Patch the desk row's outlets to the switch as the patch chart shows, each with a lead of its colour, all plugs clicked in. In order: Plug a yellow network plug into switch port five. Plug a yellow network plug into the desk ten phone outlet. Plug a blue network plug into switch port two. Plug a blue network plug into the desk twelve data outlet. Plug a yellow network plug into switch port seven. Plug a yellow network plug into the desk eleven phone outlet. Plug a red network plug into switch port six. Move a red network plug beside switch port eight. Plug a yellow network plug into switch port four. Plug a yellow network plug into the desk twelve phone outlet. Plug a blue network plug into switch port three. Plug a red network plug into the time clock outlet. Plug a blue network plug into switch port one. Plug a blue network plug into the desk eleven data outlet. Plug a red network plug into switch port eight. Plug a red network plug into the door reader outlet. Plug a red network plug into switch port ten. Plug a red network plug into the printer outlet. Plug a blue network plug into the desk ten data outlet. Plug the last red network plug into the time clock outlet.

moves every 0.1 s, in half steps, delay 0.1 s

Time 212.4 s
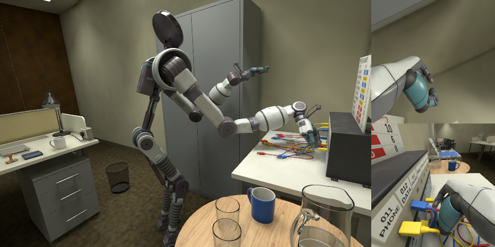C515 R671606480539582459427501431001t524543633i527572636m509556578e560584531 L648497587579483442441500419007t524461633i526422635m509446593e517582643

hold
R501508498498496503500
R502508497498494503500
R506508495499496502500
R509506491
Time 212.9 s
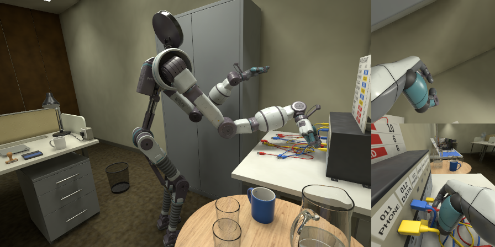C515 R671606480540583460429501429001t524543633i527572636m509556578e559585530 L648497587579483442441500419007t524461633i526422635m509446593e517582643

R511508491
R510508492
hold
hold
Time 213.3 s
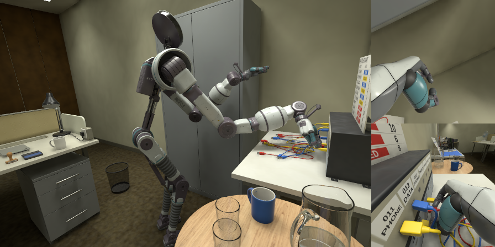C515 R672606479541582461430501429000t522543633i527572636m509556578e559584530 L647497587579483442441500419007t524461633i526422635m509446593e517582643

hold
hold
hold
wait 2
R509510494498504503500
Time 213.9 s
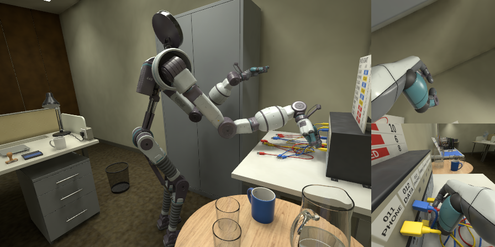C515 R672606479541582461430501429000t522543632i527572636m509556578e559585530 L647497587579483442441500419007t524461633i526422635m509446593e517582643

R510510492498506503500
R512510489
R515510489
R503508500499500502500
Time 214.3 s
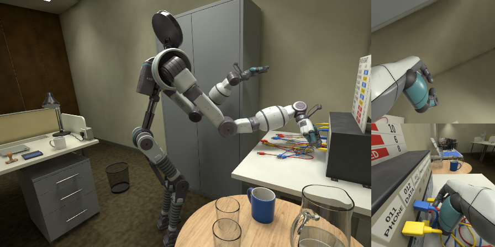C515 R672606479540582460429501430000t521544632i527573636m509556578e560583530 L647496587579483442441500419007t524461633i526422635m509446593e517582643

hold
hold
hold
hold
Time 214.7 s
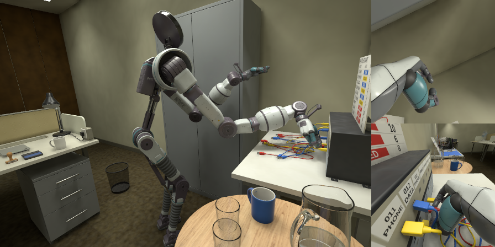C515 R672606479541582460429501429000t522544632i527572636m509556578e560584530 L648497587579483442441500419007t524461633i526422635m509446593e517582643

hold
R498510503
R493510507
R494508505498502503500
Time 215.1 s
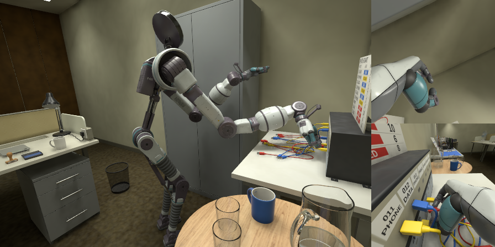C515 R671607480540582460429501430000t522543632i527572636m509556578e559585530 L648497586579483442441500419007t524461633i526422635m509446593e517582643

hold
hold
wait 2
R501506498497502500500
R502502497
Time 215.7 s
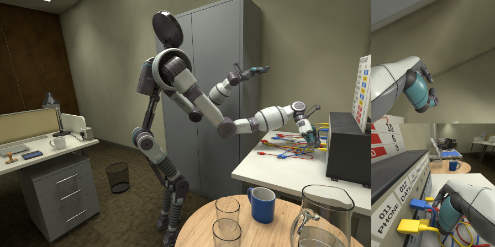C515 R671607480540583460428501430000t522543632i527572636m509556578e559585531 L648497587579483442441500419007t524461633i526422635m509446593e517582643

R506500495499502502500
R509500491
R511502491
R510502492
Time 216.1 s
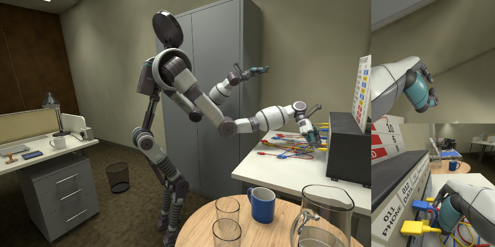C515 R672606479539583460428501431000t522544632i527572636m509556578e560583530 L648497587579483442441500419007t524461633i526422635m509446593e517582643

R506504495499502502500
hold
hold
R508504496
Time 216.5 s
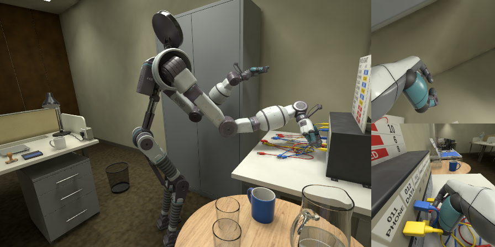C515 R672606479539582459428500431000t522544632i527572636m509556578e561583530 L648497587579483442441500419007t524461633i526422635m509446593e517582643

R509506494
R510506492499504502500
R511506491
R514508490
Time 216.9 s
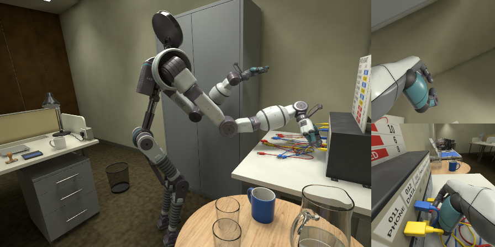C515 R673606479539582459427500432000t521544632i527573636m509556578e561583530 L647496587579483442441500419007t524461633i526422635m509446593e517582643

R503504500500500500500
R501506498
hold
hold
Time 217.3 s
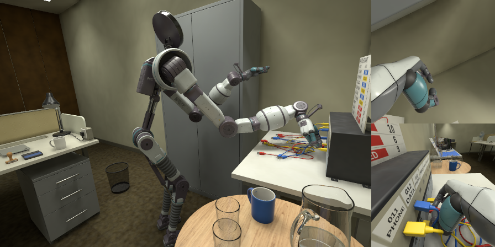C515 R673606479540582459428501431000t521544632i527573636m509556578e561583530 L648497586579483442441500420007t524461633i526422635m509446593e517582643

hold
hold
R496506502498502503500
R491506506
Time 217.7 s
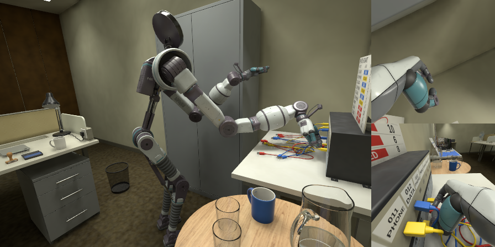C515 R672606479539582459427500431000t521544632i527572636m509556578e560583530 L648497587579483442441500419007t524461633i526422635m509446593e517582643

R494504505499502502500
R499502502
hold
hold
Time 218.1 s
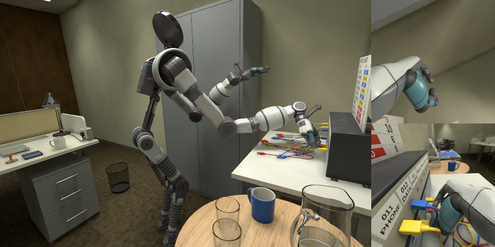C515 R671606480539582459427500432000t522544632i527572636m509556578e560584531 L648497587579483442441500419007t524461633i526422635m509446593e517582643

hold
hold
hold
hold
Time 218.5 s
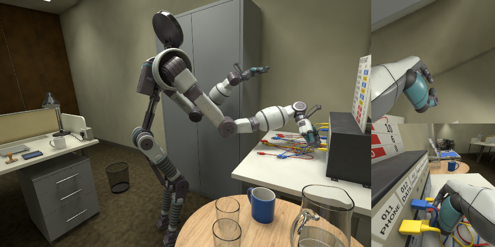C515 R671606480538582459427500432000t522544632i527572636m509556578e560584531 L648497587579483442441500419007t524461633i526422635m509446593e517582643

hold
hold
hold
R494498505
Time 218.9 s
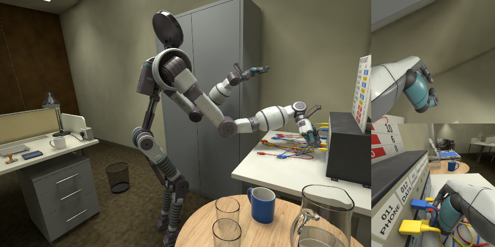C515 R671606480538582459427500432000t523544632i527572636m509556578e560584531 L648497587579483442441500419007t524461633i526422635m509446593e517582643

R487496508
R491498506
R496498502
hold
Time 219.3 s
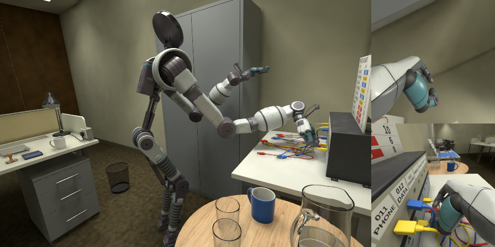C515 R669606481538582458427500432000t523544632i527572636m509556578e559585532 L648497587579483442441500419007t524461633i526422635m509446593e517582643

hold
hold
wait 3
R501502498
hold
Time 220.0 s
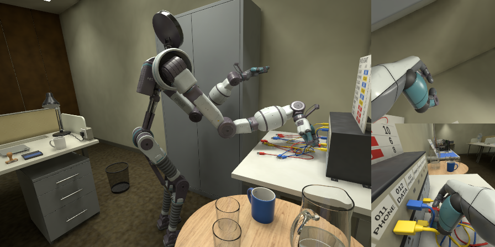C515 R669606481538582458427499432000t523544632i527572636m509556578e559585532 L648497587579483442441500419007t524461633i526422635m509446593e517582643

hold
hold
R502500497
R507500493498502499500
R511500491498504499500
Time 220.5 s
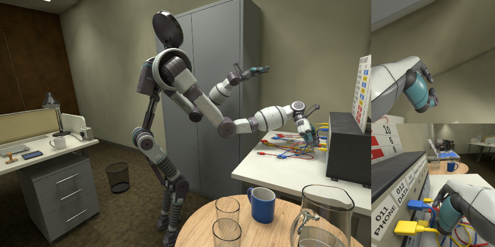C515 R670606481538582458426500432000t523544632i527572636m509556578e559584531 L648497587579483442441500419007t524461633i526422635m509446593e517582643

R513502492
hold
hold
R501502498
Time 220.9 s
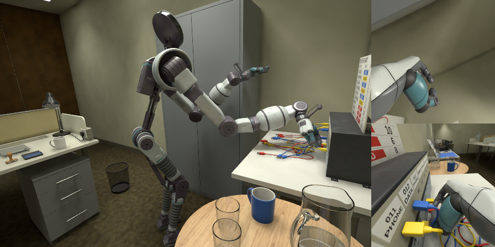C515 R672606480538582457426500433000t523544632i527572636m509556578e561583531 L648497587579483442441500419007t524461633i526422635m509446593e517582643

hold
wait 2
R501502498500502500500
hold
R504502498
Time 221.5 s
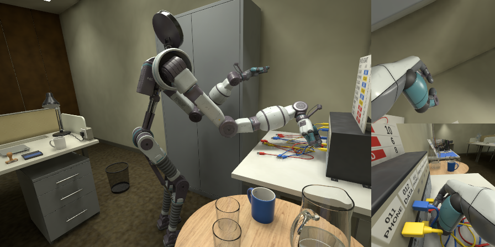C515 R672606479538582457425500433000t523544632i527572636m509556578e561583531 L648497587579483442441500419007t524461633i526422635m509446593e517582643

hold
R504502498
hold
R504502498
hold
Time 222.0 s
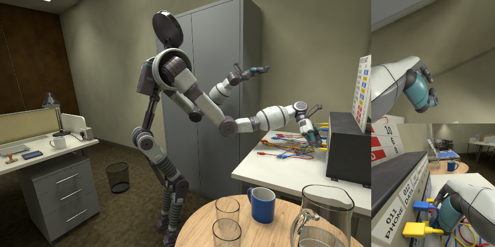C515 R672606479539582457426500433000t522544632i527572636m509556578e561583531 L648497587579483442441500419007t524461633i526422635m509446593e517582643

R501504498
R500504500
hold
R500500503
R502500501
R502500497
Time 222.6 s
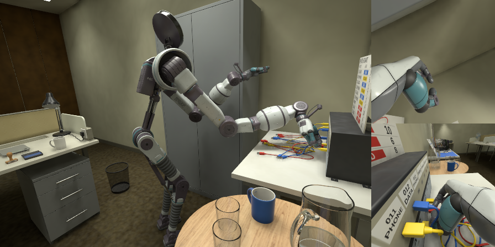C515 R672606480538582457425500433000t522543632i527572636m509556578e561583531 L648497586579483442441500419007t524461633i526422635m509446593e517582643

hold
R502502497
R503500500
R504500498
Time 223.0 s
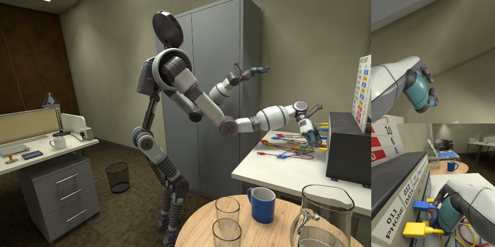C515 R672606479538582457425500433000t522544632i527572636m509556578e561583531 L648497587579483442441500419007t524461633i526422635m509446593e517582643

R502502497
R502502497
R502502497
R505502496
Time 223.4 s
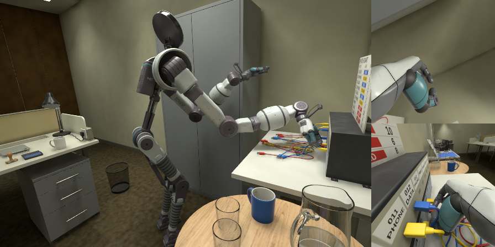C515 R672606479538582457425500433000t522543632i527572636m509556578e561583531 L648497587579483442441500419007t524461633i526422635m509446593e517582643

R505502496500500500500t505520490i504479487
R505502496498500499500
R505502496496498499500
R506502495
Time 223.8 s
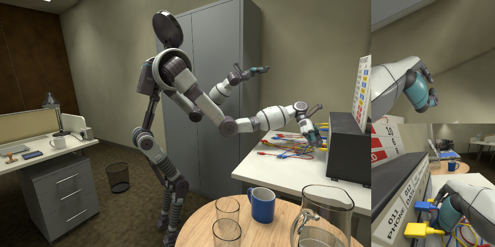C515 R672605479540581456426500433000t522544632i528572637m509556578e561583530 L648497587579483442441500419007t524461633i526422635m509446593e517582643

R506504495498500499500
R506502495
R506502495500500500500
R507502493501500498500
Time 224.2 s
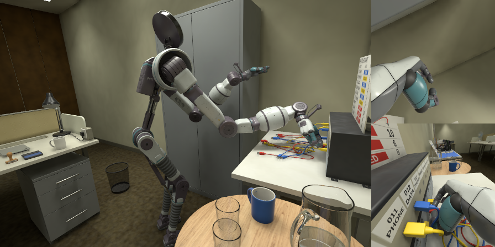C515 R673605478541580456427500432000t521544632i528572637m509556578e560584530 L648497587579483442441500419007t524461633i526422635m509446593e517582643

R507502493501498498500
R507500493501498498500
R507500493
R509502494
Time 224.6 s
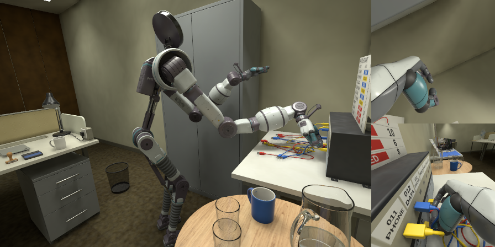C515 R673605478543580457428501431000t521544632i528572637m509556578e559584530 L648497587579483442441500419007t524461633i526422635m509446593e517582643

R510502492497502500500
R510502492496502499500
R509502494493500500500
R509504494494500498500
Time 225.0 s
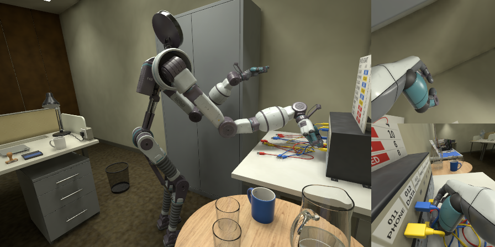C515 R673605478543578455428500431000t521544632i528572637m509556578e559584530 L648497587579483442441500419007t524461633i526422635m509446593e517582643

R507502493
R507502493501500498500
R507502493503500495500
R509502491503500495500
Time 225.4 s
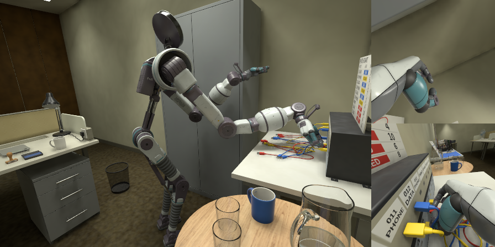C515 R673605478545577455428501431000t521544632i528572637m509556578e558585530 L648497587579483442441500419007t524461633i526422635m509446593e517582643

hold
hold
R509502494497502500500
R509502494493502500500
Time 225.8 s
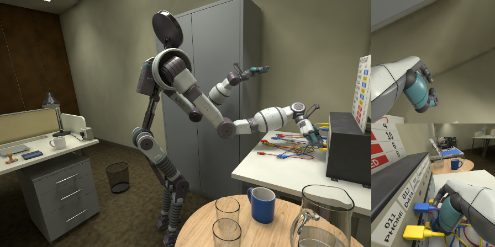C515 R674605478546577455428503431000t521544632i528572637m509556578e558585530 L648497587579483442441500419007t524461633i526422635m509446593e517582643

R509502494493502500500
R509502494494500501500
R509500491497500500500
R509500491501502498500
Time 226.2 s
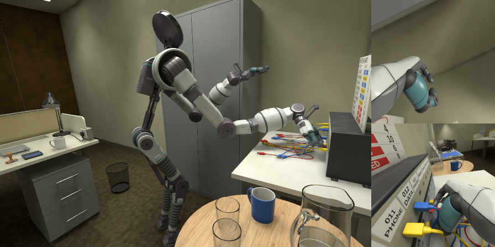C515 R674605478546575452428500431000t521544632i528572637m509556578e558585529 L648497587579483442441500419007t524461633i526422635m509446593e517582643

R509500491505502496500
R509500491507502497500
R507502493
R505502493
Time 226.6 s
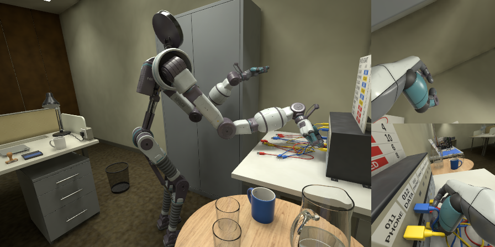C515 R674605478547575454427504431000t520544632i528572637m509556578e558585530 L648497587579483442441500419007t524461633i526422635m509446593e517582643

hold
R503500495
hold
hold
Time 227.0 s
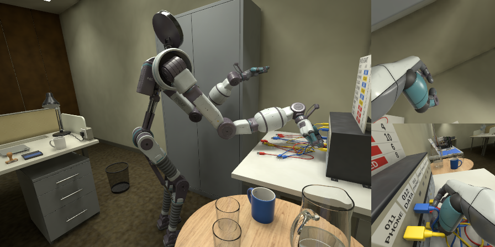C515 R674605478547575454427504431000t520544632i528572637m509556578e558585530 L648497587579483442441500419007t524461633i526422635m509446593e517582643

hold
R505500496497500500500
R506500495
R506502495496500502500
R501502498500500500500
